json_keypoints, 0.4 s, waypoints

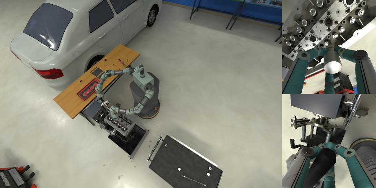R 662 -218 998, 26 8 -96, -97 -2 -26, 3, tips 0 -7 148, 3 8 147, 12 -4 138. L 647 189 1024, 18 8 -98, -6 100 7, 15, tips 0 21 146, 12 -5 145, -12 -6 145. Base. Camera 593 855 2515, -25 -43 -87, -78 62 -9
{"right": {"points": [630.7, -227.4, 1113.4, 672.5, -218.2, 1000.7, 650.7, -218.6, 994.8], "thumb": [0.0, -7.3, 147.9], "index": [2.5, 7.7, 147.3], "middle": [11.9, -3.9, 137.8]}, "left": {"points": [625.3, 179.4, 1141.4, 646.4, 206.0, 1024.9, 648.4, 171.0, 1022.6], "thumb": [0.0, 20.9, 146.1], "index": [11.5, -5.1, 145.0], "middle": [-11.9, -5.7, 145.0]}, "base": [0.0, 0.0, 0.000]}

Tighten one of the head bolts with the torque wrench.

{"right": {"points": [634.9, -227.4, 1087.1, 675.2, -216.5, 974.2, 655.9, -216.9, 969.0], "thumb": [0.0, -3.2, 145.6], "index": [1.8, 1.4, 145.5], "middle": [-0.4, 0.9, 145.6]}, "left": {"points": [627.8, 173.6, 1121.3, 648.5, 208.4, 1005.9, 651.2, 161.9, 1001.9], "thumb": [0.0, -14.2, 122.9], "index": [-16.6, 18.1, 118.0], "middle": [17.2, 18.2, 117.1]}, "base": [0.0, 0.1, 0.000]}
